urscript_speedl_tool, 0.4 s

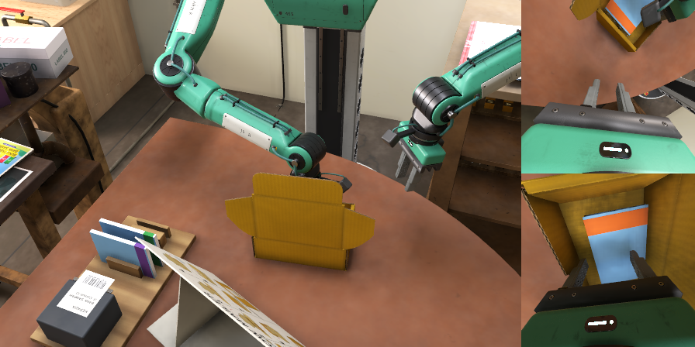R 41 968 882, -3 99 -13, -22 -13 -97, 80. L 259 810 859, -16 99 3, -29 -8 95, 32. Base. Camera 1011, -5 67 74, 100 7 0

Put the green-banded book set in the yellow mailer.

speedl(in_tool([-0.074, 0.004, -0.198, 0.02, 0.00, 0.00]), a=5) # right
rq_move(161) # right
speedl(in_tool([0.000, 0.000, 0.000, 0.00, 0.00, 0.00]), a=5) # left
rq_move(181) # left
set_base([0.000, 0.000, 0.000])
